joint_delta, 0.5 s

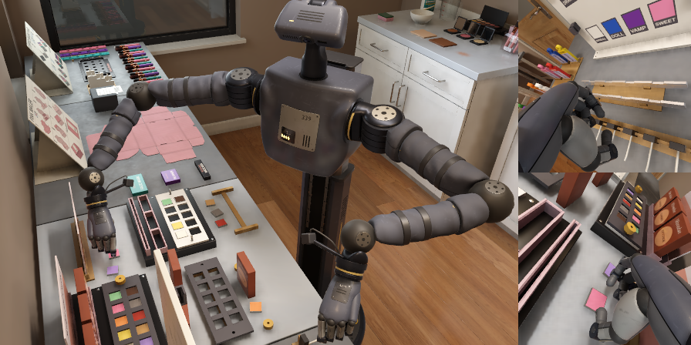R joints 76 64 -106 76 132 -39 -70, 539 -380 25, -1 1 -100, 57 82 0, 21, tips 17 22 106, 17 72 108, 6 44 74, -10 40 66, -21 39 59. L joints 78 70 -87 114 50 -65 64, 539 329 164, 0 0 -100, -99 -17 0, 10, tips 17 -29 106, 17 -65 108, 6 -44 74, -10 -40 66, -22 -39 59. Torso joints 718. Base. Camera 1162 559 1019, -69 -46 -56, -56 83 1

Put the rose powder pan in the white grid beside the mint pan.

R485492506486505506487501t500500500i500500500m500500500r500500500l501500499 L500500500500500500500499t500500500i500500500m500500500r500500500l501500500 B500500500
